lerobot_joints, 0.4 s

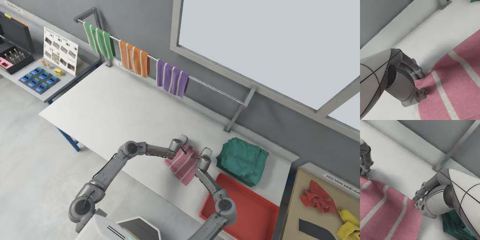R joints 82 39 -106 80 39 -38 98, 816 -119 77, 10 9 -99, 99 -1 10, 0, tips 19 52 131, 27 62 136, 5 60 134, -11 55 131. L joints 76 24 -102 60 44 -41 87, 838 63 15, 8 0 -100, -100 0 -8, 24, tips 16 -36 132, 25 -77 135, 7 -76 135, -12 -76 132. Torso joints 732. Base. Camera 165 -131 1461, 50 20 -84, 51 -85 11
{"right_j1.pos": 81.6, "right_j2.pos": 39.0, "right_j3.pos": -106.4, "right_j4.pos": 79.5, "right_j5.pos": 39.1, "right_j6.pos": -38.3, "right_j7.pos": 97.8, "right_grip.pos": 0, "right_thumb_x.pos": 19.1, "right_thumb_y.pos": 52.2, "right_thumb_z.pos": 130.7, "right_index_x.pos": 26.7, "right_index_y.pos": 62.0, "right_index_z.pos": 136.1, "right_middle_x.pos": 5.3, "right_middle_y.pos": 59.9, "right_middle_z.pos": 134.0, "right_ring_x.pos": -11.2, "right_ring_y.pos": 55.2, "right_ring_z.pos": 131.1, "left_j1.pos": 76.3, "left_j2.pos": 23.5, "left_j3.pos": -102.5, "left_j4.pos": 60.2, "left_j5.pos": 43.9, "left_j6.pos": -41.2, "left_j7.pos": 87.0, "left_grip.pos": 24, "left_thumb_x.pos": 16.4, "left_thumb_y.pos": -35.8, "left_thumb_z.pos": 131.6, "left_index_x.pos": 24.8, "left_index_y.pos": -76.7, "left_index_z.pos": 135.5, "left_middle_x.pos": 6.6, "left_middle_y.pos": -76.3, "left_middle_z.pos": 135.1, "left_ring_x.pos": -11.6, "left_ring_y.pos": -76.1, "left_ring_z.pos": 131.8, "t1.pos": 731.8, "forward.pos": 0.0, "left.pos": 0.0, "turn_left.pos": 0.0}

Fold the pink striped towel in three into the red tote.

{"right_j1.pos": 81.7, "right_j2.pos": 38.9, "right_j3.pos": -106.4, "right_j4.pos": 79.3, "right_j5.pos": 39.3, "right_j6.pos": -38.3, "right_j7.pos": 97.7, "right_grip.pos": 0, "right_thumb_x.pos": 22.1, "right_thumb_y.pos": 82.2, "right_thumb_z.pos": 111.7, "right_index_x.pos": 20.0, "right_index_y.pos": 35.4, "right_index_z.pos": 123.0, "right_middle_x.pos": 5.4, "right_middle_y.pos": 50.8, "right_middle_z.pos": 129.5, "right_ring_x.pos": -11.2, "right_ring_y.pos": 55.1, "right_ring_z.pos": 131.1, "left_j1.pos": 75.9, "left_j2.pos": 23.5, "left_j3.pos": -102.6, "left_j4.pos": 60.1, "left_j5.pos": 43.7, "left_j6.pos": -41.1, "left_j7.pos": 87.1, "left_grip.pos": 34, "left_thumb_x.pos": 14.5, "left_thumb_y.pos": -27.4, "left_thumb_z.pos": 133.9, "left_index_x.pos": 24.9, "left_index_y.pos": -73.8, "left_index_z.pos": 135.0, "left_middle_x.pos": 6.6, "left_middle_y.pos": -75.7, "left_middle_z.pos": 135.1, "left_ring_x.pos": -11.6, "left_ring_y.pos": -73.8, "left_ring_z.pos": 131.8, "t1.pos": 731.2, "forward.pos": 0.0, "left.pos": 0.0, "turn_left.pos": 0.0}
